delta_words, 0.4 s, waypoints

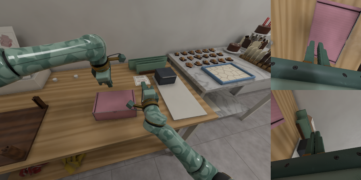R 40 356 412, -15 0 99, 0 -100 0, 0. L -123 341 402, 6 96 27, 13 26 -96, 9. Base. Head -8 44. Camera 1319, 0 69 72, 100 0 0

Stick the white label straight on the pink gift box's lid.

R left 97 down 20 near 57 cw 1 close 1 L right 0 open 1 B500500500
